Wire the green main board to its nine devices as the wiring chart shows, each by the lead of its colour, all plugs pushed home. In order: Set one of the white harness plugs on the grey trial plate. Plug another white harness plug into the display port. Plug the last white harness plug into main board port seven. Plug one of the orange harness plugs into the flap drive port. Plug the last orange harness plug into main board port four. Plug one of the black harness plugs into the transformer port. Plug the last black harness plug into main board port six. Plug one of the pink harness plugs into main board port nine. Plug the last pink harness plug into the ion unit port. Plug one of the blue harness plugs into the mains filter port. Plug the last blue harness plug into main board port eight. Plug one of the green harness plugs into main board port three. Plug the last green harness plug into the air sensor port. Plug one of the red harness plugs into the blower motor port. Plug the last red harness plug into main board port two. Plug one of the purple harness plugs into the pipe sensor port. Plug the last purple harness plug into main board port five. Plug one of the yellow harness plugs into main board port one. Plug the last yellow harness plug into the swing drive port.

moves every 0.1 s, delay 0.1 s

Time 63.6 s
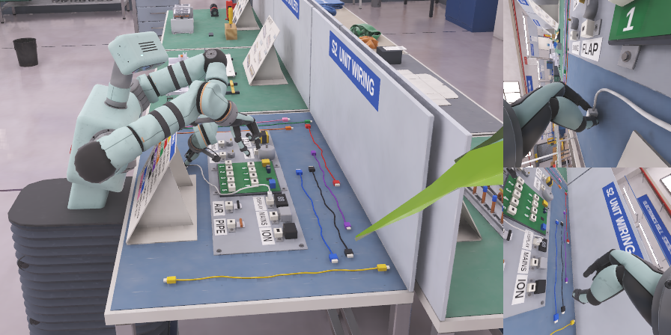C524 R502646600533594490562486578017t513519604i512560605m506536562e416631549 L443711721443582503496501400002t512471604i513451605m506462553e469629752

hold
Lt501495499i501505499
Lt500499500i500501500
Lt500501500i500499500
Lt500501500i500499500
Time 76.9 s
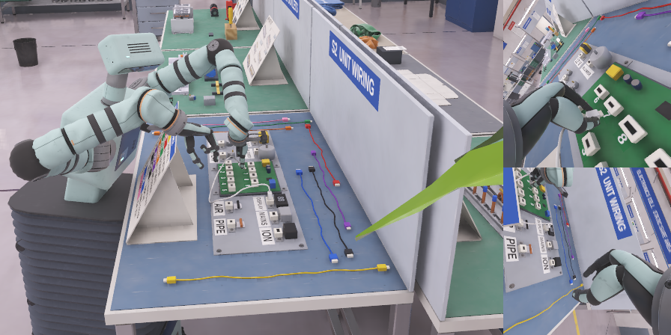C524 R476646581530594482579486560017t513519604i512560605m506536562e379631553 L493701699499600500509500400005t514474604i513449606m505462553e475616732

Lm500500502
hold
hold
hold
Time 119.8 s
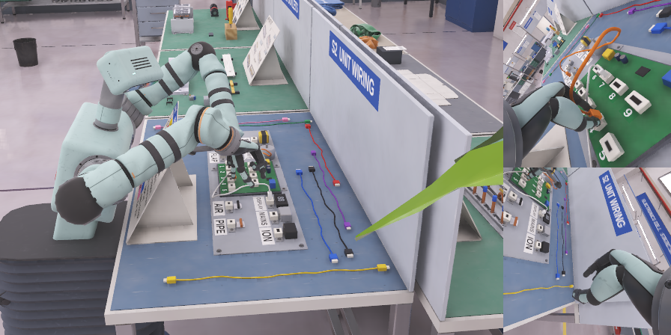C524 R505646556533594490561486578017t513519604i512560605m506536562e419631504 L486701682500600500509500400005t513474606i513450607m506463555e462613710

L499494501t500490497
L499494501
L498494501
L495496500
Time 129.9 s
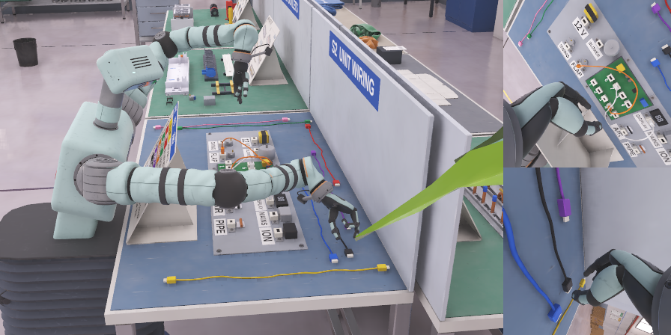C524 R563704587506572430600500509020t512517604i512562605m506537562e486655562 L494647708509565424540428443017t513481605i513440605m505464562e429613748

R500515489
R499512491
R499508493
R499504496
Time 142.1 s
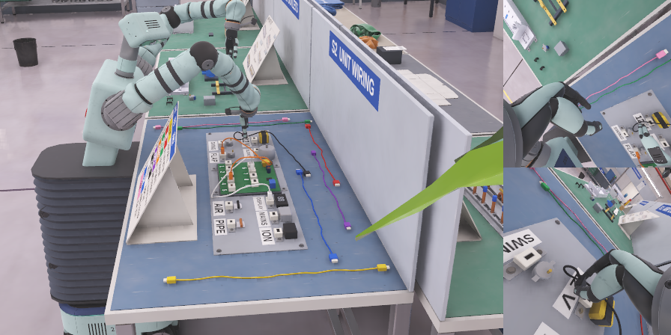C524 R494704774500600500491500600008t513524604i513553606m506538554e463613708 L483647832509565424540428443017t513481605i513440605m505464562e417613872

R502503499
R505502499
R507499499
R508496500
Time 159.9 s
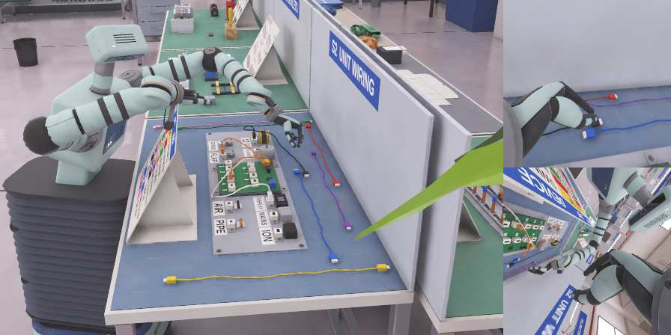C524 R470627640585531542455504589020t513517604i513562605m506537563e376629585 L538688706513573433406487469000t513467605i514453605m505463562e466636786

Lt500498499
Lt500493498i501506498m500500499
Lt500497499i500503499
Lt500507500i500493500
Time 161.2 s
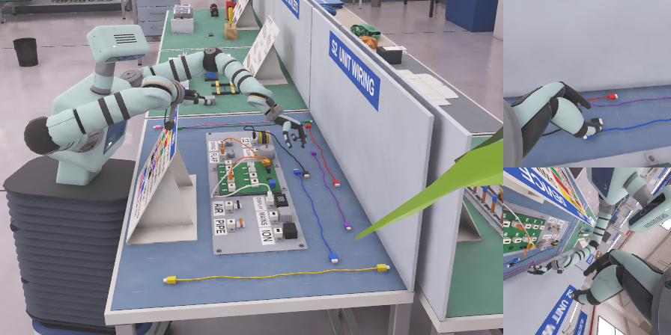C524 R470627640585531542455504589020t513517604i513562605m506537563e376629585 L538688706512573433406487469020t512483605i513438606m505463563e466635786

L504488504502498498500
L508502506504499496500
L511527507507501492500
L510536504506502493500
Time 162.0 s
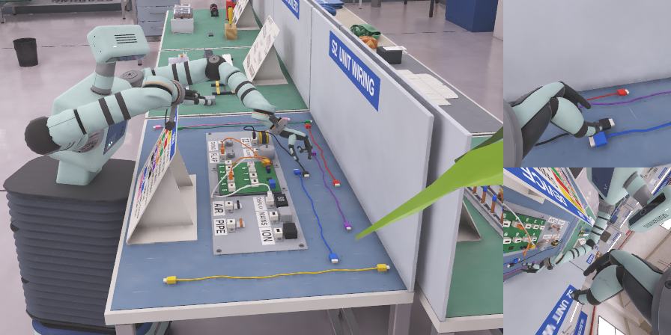C524 R470627640585531542455504589020t513517604i513562605m506537563e376629585 L544701708519578440405499468020t512483605i513438606m505463563e468642782

hold
hold
hold
hold
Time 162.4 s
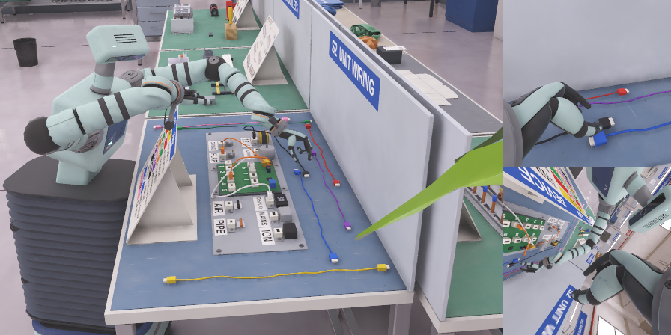C524 R470627640585531542455504589020t513517604i513562605m506537563e376629585 L544701708520578441405500468020t512483605i513438606m505463563e468643782

hold
L501506497499501500500
L502515492
L502518491499501500500
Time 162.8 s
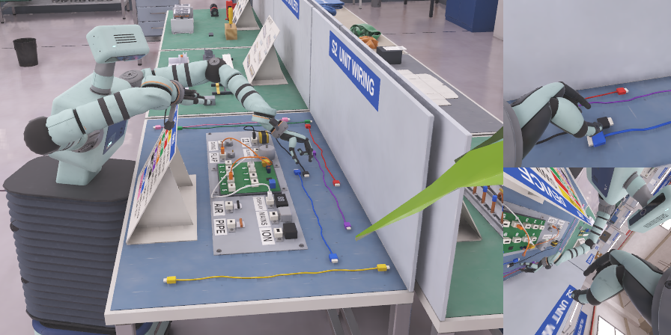C524 R470627640585531542455504589020t513517604i513562605m506537563e376629585 L544702707519578440405500469020t512483605i513438606m505463563e468644781

L502516492
L501513494
L500508495
L499504498
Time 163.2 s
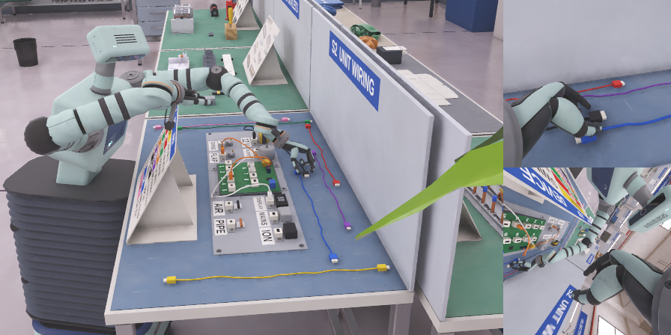C524 R470627640585531542455504589020t513517604i513562605m506537563e376629585 L546710703519577439405499470020t513483605i513438606m505463563e469650776

hold
hold
hold
Lt499494500i500507500
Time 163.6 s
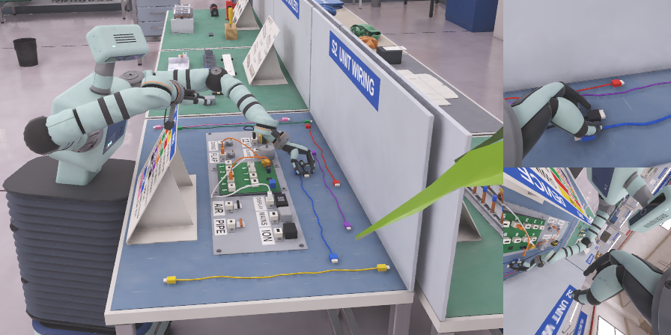C524 R470627640585531542455504589020t513517604i513562605m506537563e376629585 L546711703519577439405499470019t514483605i513438606m505463563e470651775

hold
Li500507500
Lt499494500i501507500
Lt499494499i501507499
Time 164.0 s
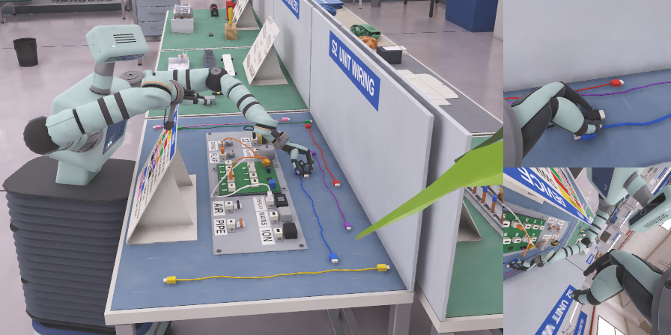C524 R470627640585531542455504589020t513517604i513562605m506537563e376629585 L545711703518577439405499470014t514481605i513445606m505463563e470651775

Lt499493499i501507499
Lt499492499i500503499
Lt499494499i500505499m500500499
Lt499488497i501510497m500500498
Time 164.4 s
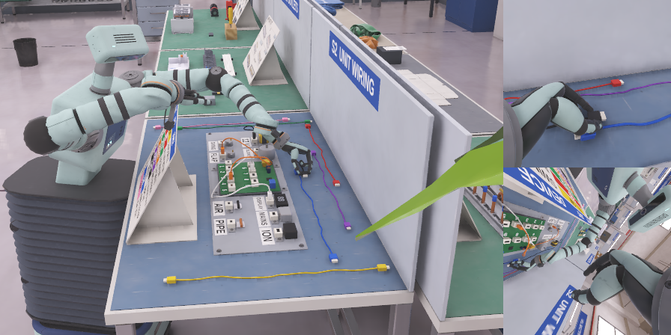C524 R470627640585531542455504589020t513517604i513562605m506537563e376629585 L545711703518577439405499470011t514480605i513449606m505463563e470651775

Lt500483495i503515495m500500497
Lt500482495i503515494
Lm500500497
hold
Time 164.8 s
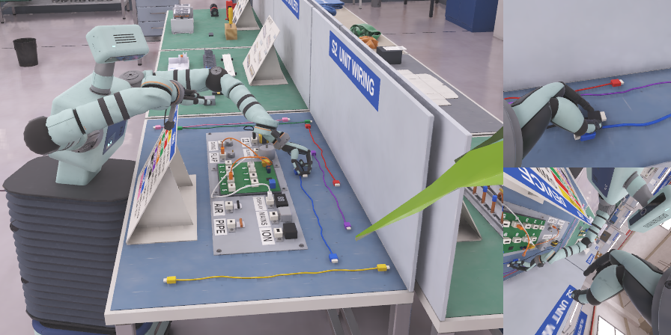C524 R470627640585531542455504589020t513517604i513562605m506537563e376629585 L545711703518577439405499470010t514479605i515451606m505463560e470651775

Lm500500497
Li501514495
L499493501501499500500
L498480501501497501500m500500498
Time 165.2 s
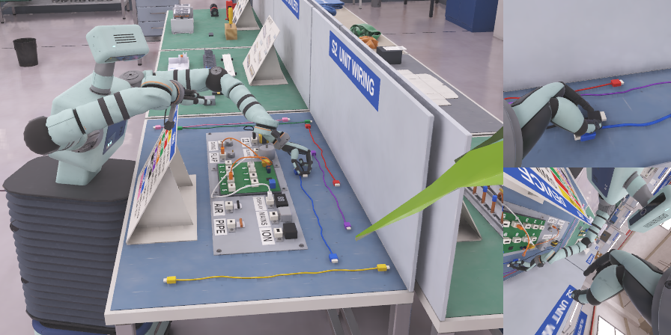C524 R470627640585531542455504589020t513517604i513562605m506537563e376629585 L545711703518577439405499470009t514479605i514451605m505463557e470651775

L492464502500491504500t500486497i502512496m500500498
L483451503500484508500t500490498i502509497m500500498
L476448505501478511500t500489498i502510497m500500498
L471453505502475513500t501487497i502512496m500500498
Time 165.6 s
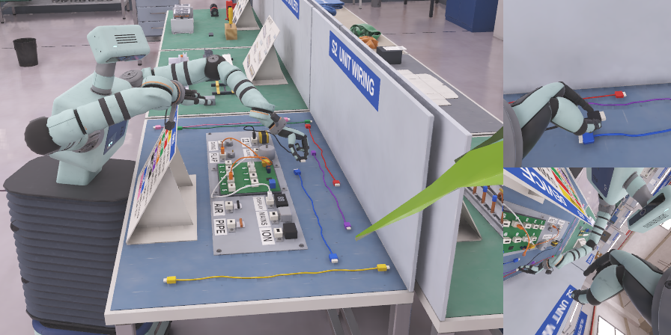C524 R470627640585531542455504589020t513517604i513562605m506537563e376629585 L541695703522579443412491453009t513478605i514450606m505463555e468640776

L467460506503474514500t501486496i502513495m500499498
L462465507505473515500t501485496i502514495
L455471508507474515500t501484495i502515494
L448476509509475515500
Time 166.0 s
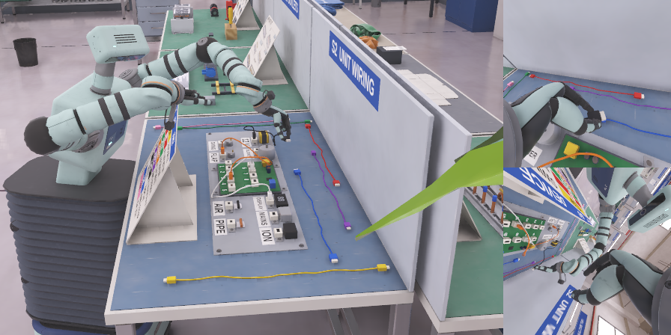C524 R470627640585531542455504589020t513517604i513562605m506537563e376629585 L526679706526586457440479423009t513478605i514450606m505462553e463623770

L445486509511475515500
L446498507513476515500
L451511504514477515500
L459524502514477516500
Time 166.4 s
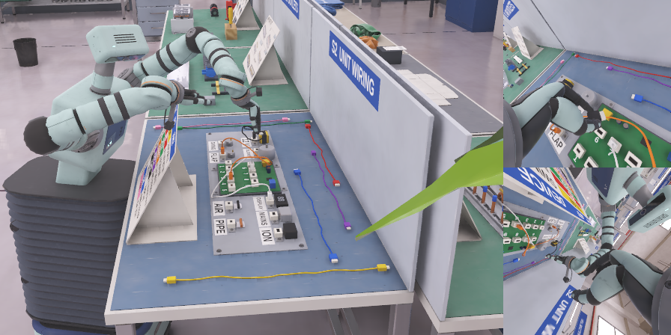C524 R470626640585531542455504589020t513517604i513562605m506537563e376629585 L506675710520595476471483406009t513478605i513450606m506462553e456612761

L469537501512479515500
L479549500510483512500
L488548501507489508500t501487497i502513496
L496537502503495504500t501485496i502514495
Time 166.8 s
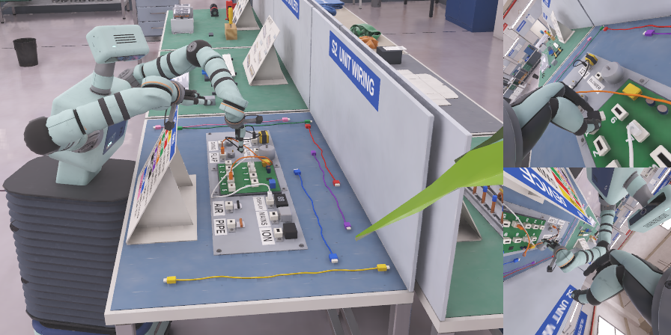C524 R470627640585531542455504589020t513517604i513562605m506537563e376629585 L491694710502600499505499400009t513478605i513450606m506462553e458620748

L499522502500498502500t501486496i502513495
L499509501t500491498i501509497
L498502501t500492499i501507498m500500501
hold
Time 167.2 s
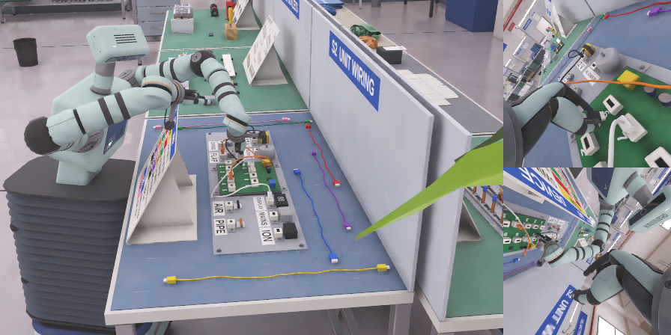C524 R470627640585531542455504589020t513517604i513562605m506537563e376629585 L491703710499600500509500400010t513478605i513450606m506462553e460628745

Lt501491498
Lm500501501
hold
hold
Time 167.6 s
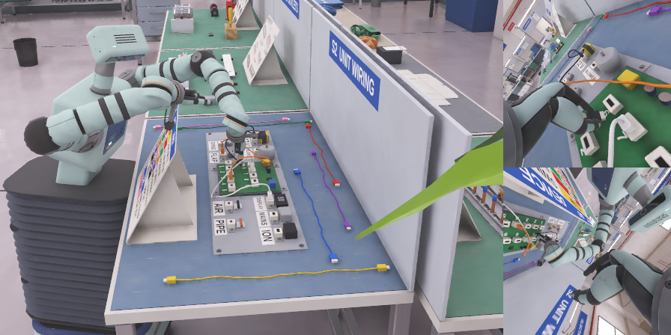C524 R470627640585531542455504589020t513517604i513562605m506537563e376629585 L491703710499600500508500400009t513478605i513449606m506463554e460628745

L500500502500499499500
L502502502
L504502502
L507500502
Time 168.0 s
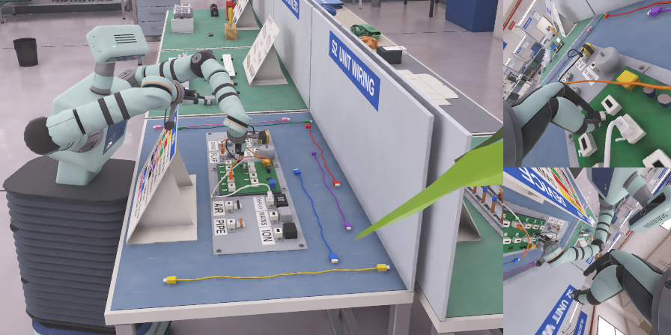C524 R470627640585531542455504589020t513517604i513562605m506537563e376629585 L492703710500600500509500400009t514478605i513449606m506463554e460629745

L508496502
L507492502
L508493502
L508495502
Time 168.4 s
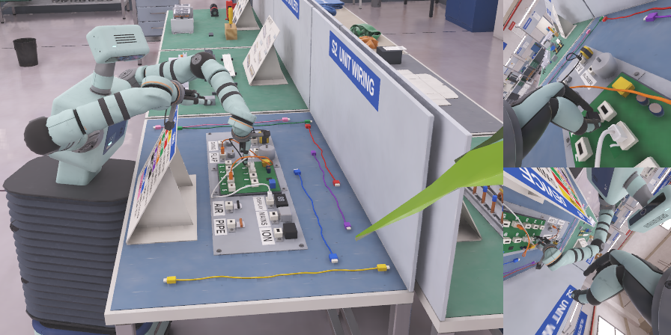C524 R470627640585531542455504589020t513517604i513562605m506537563e376629585 L495702711500600500509500400009t514478605i513449606m506463554e460629744

L506497502
L503498502
hold
Lt500495499i501505498
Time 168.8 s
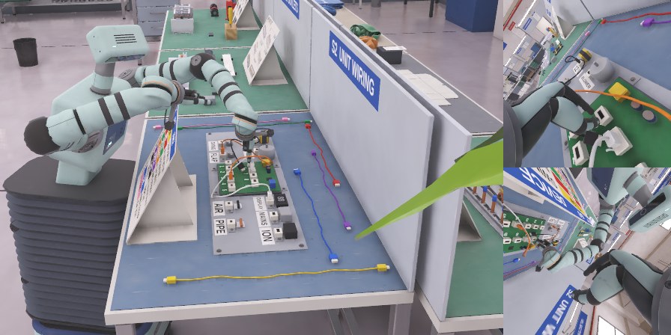C524 R470627640585531542455504589020t513517604i513562605m506537563e376629585 L498701711500600500509500400000t514472604i514455604m506463554e460630743

L499496501t500496499i501504498
L499495501t499500502i500500502m500500508
Lt499500501i499498502
Lt499499501i500500501
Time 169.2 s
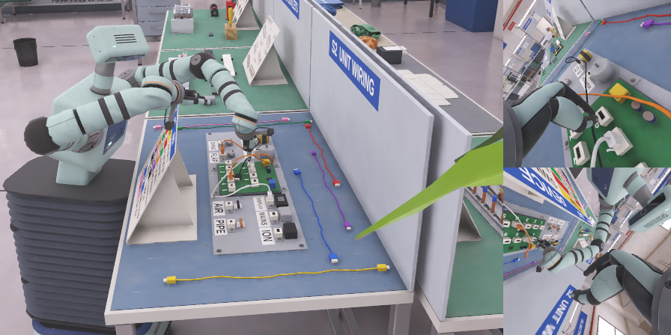C524 R470627640585531542455504589020t513517604i513562605m506537563e376629585 L498701711500600500509500400000t513469604i514457605m506464558e460629743

Li500501500
Lt500505500i499487501
Lt500510500i498482501
Lt500512500i499482500
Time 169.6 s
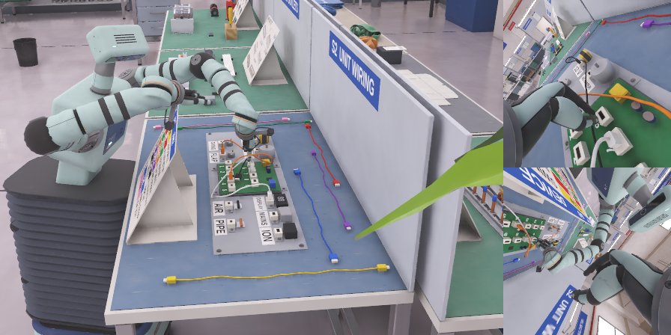C524 R470627640585531542455504589020t513517604i513562605m506537563e376629585 L498701711500600500509500400000t513471604i514453606m506463562e460629743

Li499490499
Lt500505500
hold
hold
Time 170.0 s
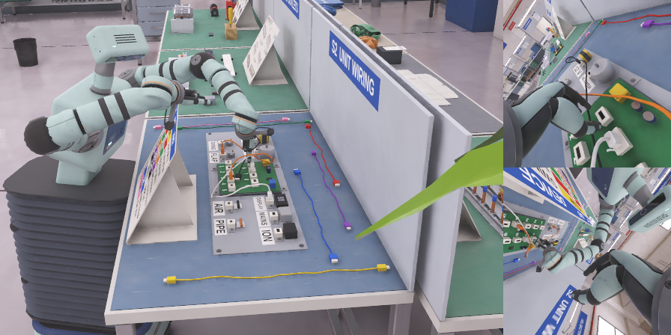C524 R470627640585531542455504589020t513517604i513562605m506537563e376629585 L498701711500600500509500400017t513481604i513440605m506463562e460629743

hold
L499488501499497499500
L499474502497494499500
L498463502492487498500
L498458502487479496500
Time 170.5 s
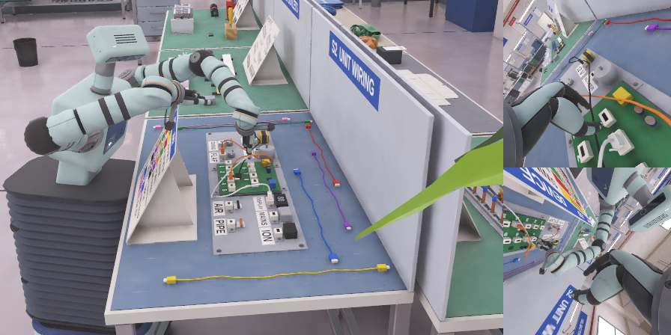C524 R470627640585531542455504589020t513517604i513562605m506537563e376629585 L498697711501600499512499401018t513482604i513440605m506463562e459626744

L496461501484475495500
L492466500482475496500
L488480498482475499500
L486497495484474503500
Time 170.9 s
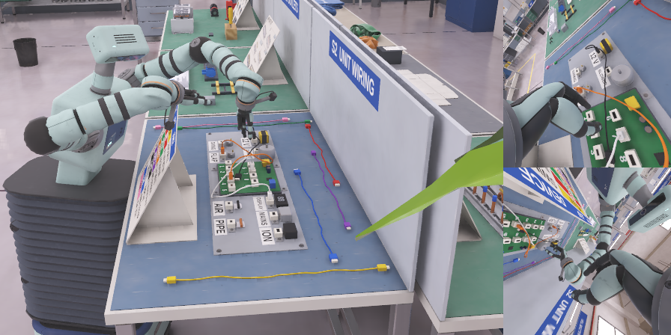C524 R470627640585531542455504589020t513517604i513562605m506537563e376629585 L497679710512597478545474415018t513482604i512440605m506463562e459618757

L487514493486474506500
L488527493489473507500
L492531494492478506500
L496528495495486504500
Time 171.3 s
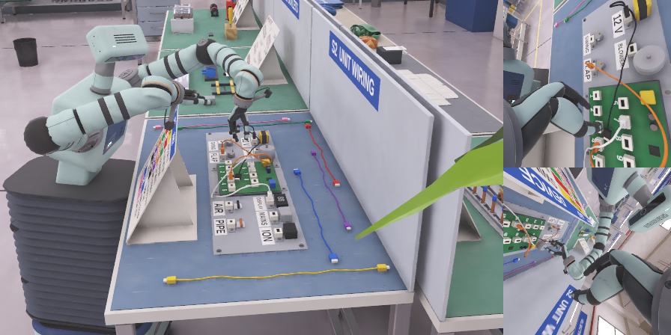C524 R470627640585531542455504589020t513517604i513562605m506537563e376629585 L492683706519592465576463446018t513482604i512440605m506463562e464625769

L497519497498493502500
L498509499499498501500
hold
hold
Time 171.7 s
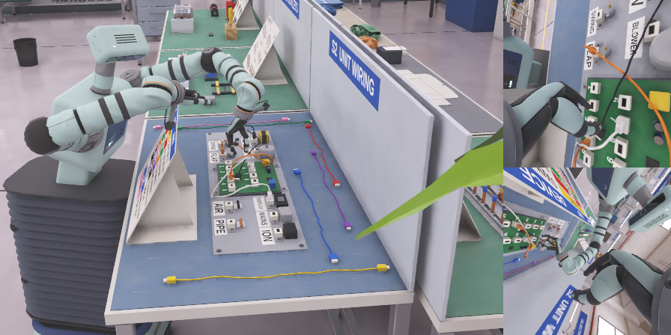C524 R470627640585531542455504589020t513517604i513562605m506537563e376629585 L491692705520591464584465458018t513482604i512440605m506463562e466632771

hold
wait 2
L499502500t500496500i500503500
L499506499t500494500i500505500
L499510498
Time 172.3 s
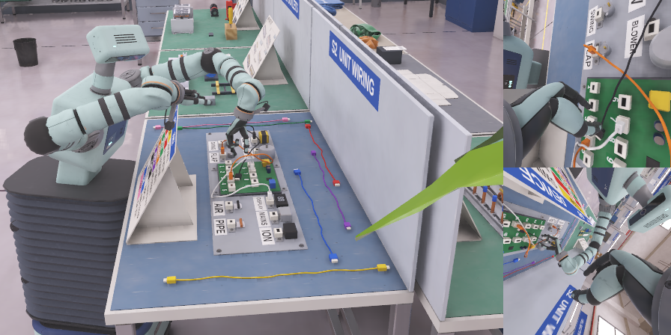C524 R470627640585531542455504589020t513517604i513562605m506537563e376629585 L491693704520591463584465458017t513481604i512440605m506463562e466633771

L500513497t500496500i500505500
L501514497t500497499
L500514497t500499500i500502500
L499511498t500497499i501504499
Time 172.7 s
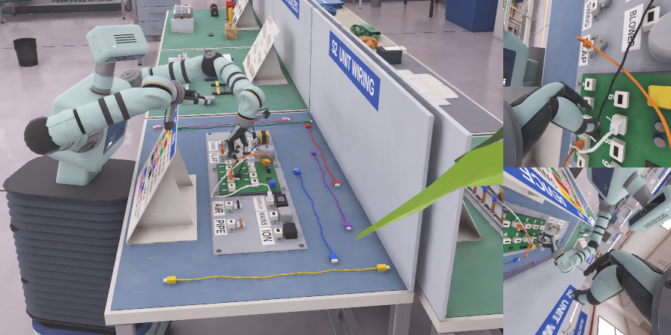C524 R470627640585531542455504589020t513517604i513562605m506537563e376629585 L492699703520591463584465458009t513476604i513446605m506463562e467636769

L500508498t500493498i501508498m500500498
L500505499t500499500i500501500m499500500
L499503500t500497499i500504499m500500499
Lt499504501i499495501m500500501
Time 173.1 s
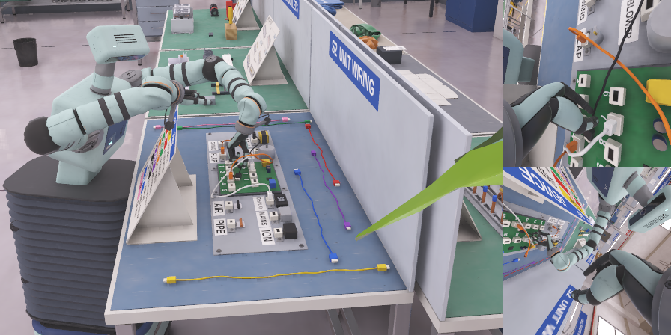C524 R470627640585531542455504589020t513517604i513562605m506537563e376629585 L492703701520591463584465458002t513471603i513451604m506463561e468639767

L499500501t500503501
L499499501
Lt500502501
hold
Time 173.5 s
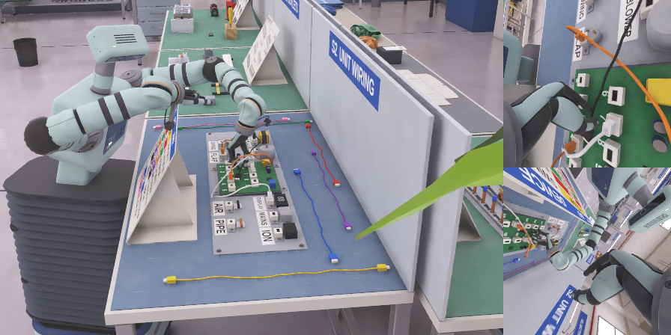C524 R470627640585531542455504589020t513517604i513562605m506537563e376629585 L492704701520591463584465458007t513475604i513447605m505463562e468639767

Lt500496500i500503500
Lt500494500i500504500
hold
Lt500495500i500504500
Lt500495500i500504500
